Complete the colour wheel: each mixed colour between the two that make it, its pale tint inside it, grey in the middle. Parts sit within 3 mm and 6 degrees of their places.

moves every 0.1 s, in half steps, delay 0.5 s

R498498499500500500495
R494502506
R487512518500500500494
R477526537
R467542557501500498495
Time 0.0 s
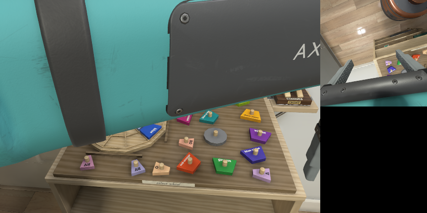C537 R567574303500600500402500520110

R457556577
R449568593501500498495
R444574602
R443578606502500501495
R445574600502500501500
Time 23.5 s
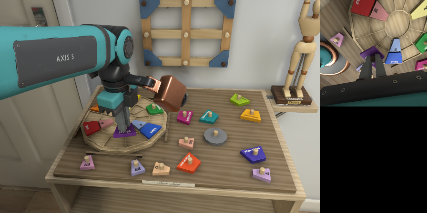C537 R473613379501600500548499588010

hold
hold
hold
R501498498
hold
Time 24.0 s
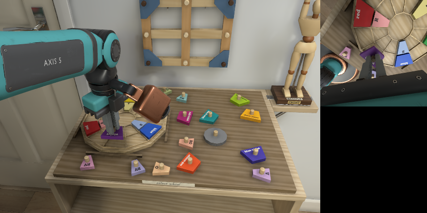C537 R467615378500600500561500579010

R503498499
R501498498
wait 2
R499512497500502500500
R499526497
R499534497
R501534498
R501526498
R501520498
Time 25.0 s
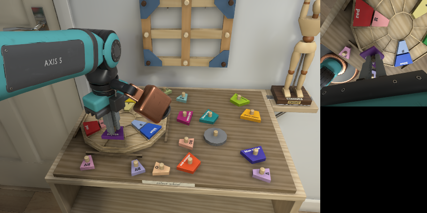C537 R467615378500600500561500579010

R498512499
R498506499500500500511
hold
hold
hold
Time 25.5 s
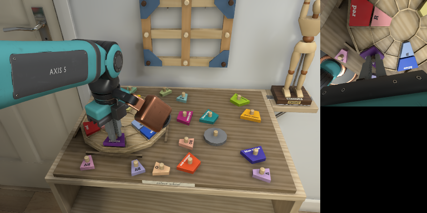C537 R467621378500600500562500578010

R501496498
R501484498
R501470498500500500508
R511460493
R526458488
R553464476
R578472469
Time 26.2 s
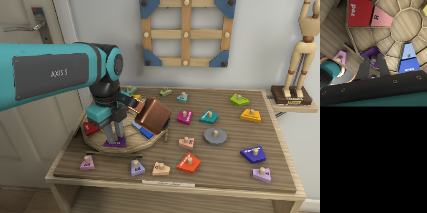C537 R467623378500600500562500578021

R610484455
R632492448
R646498440
R648504439
R639512443
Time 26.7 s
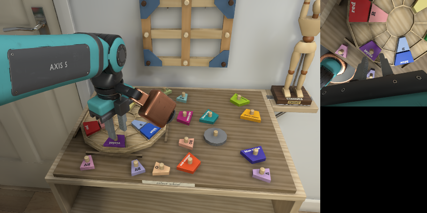C537 R471616377500600500562500578029

R622518451499502497500
R594520462
R566518473
R536512484
hold
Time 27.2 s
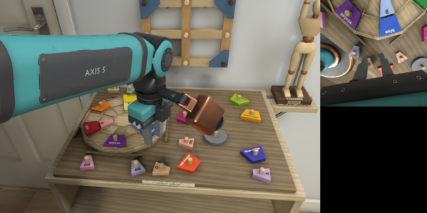C537 R498615367499600500562500578029

hold
hold
hold
hold
hold
